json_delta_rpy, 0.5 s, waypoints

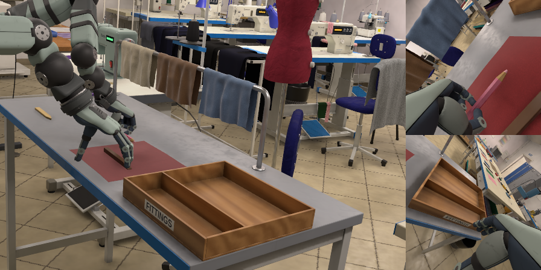R 470 -325 973, 0 0 -100, 100 0 0, 81, tips 13 -10 103, 18 89 104, 3 90 105, -11 90 102. L 471 149 868, -1 0 -100, -86 -52 1, 2, tips 15 -28 91, 16 -47 91, 5 -38 54, -9 -36 48. Base. Camera 584 -1333 1354, 8 95 -30, 99 -5 9

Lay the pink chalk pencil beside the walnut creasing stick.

{"right": {"position": {"x": 0.2, "y": 0.4, "z": -0.3}, "rotation": {"roll": -0.1, "pitch": 0.0, "yaw": 0.0}}, "left": {"position": {"x": 5.0, "y": -62.7, "z": -13.0}, "rotation": {"roll": -0.1, "pitch": 0.0, "yaw": 0.0}, "grip": 0.00, "thumb": {"thumb_x": 0.1, "thumb_y": -3.9, "thumb_z": -2.0}, "index": {"index_x": 1.0, "index_y": 3.0, "index_z": -1.0}, "middle": {"middle_x": 0.0, "middle_y": -0.1, "middle_z": 0.0}, "ring": {"ring_x": 0.0, "ring_y": 0.0, "ring_z": -0.1}}, "base": {"forward": 0.0, "left": -0.1, "turn_left": 0.0}}
